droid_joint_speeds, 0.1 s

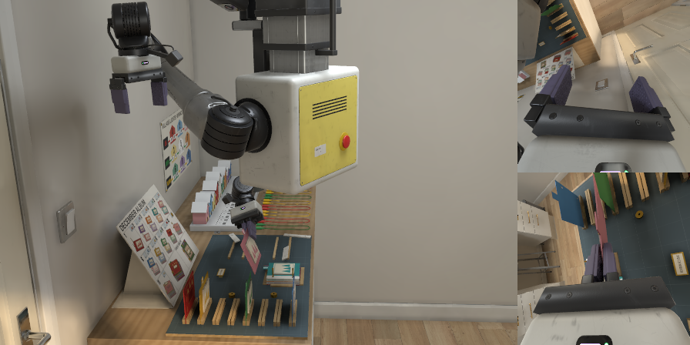R joints 42 44 -83 110 100 -66 122, 273 -104 171, -58 51 -64, 81 45 -38, 5. L joints 113 -12 46 137 36 101 40, 140 391 671, -3 -2 -100, -1 100 -2, 94. Torso joints 653. Base. Camera -829 1178 855, 61 -74 -27, -78 -63 -3

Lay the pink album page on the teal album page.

[0.06, -0.02, -0.13, -0.40, 0.44, -0.56, 0.48, 1.00, 0.00, 0.00, 0.00, 0.00, 0.00, 0.00, 0.00, 0.00, 0.000, 0.000, 0.000, 0.00]
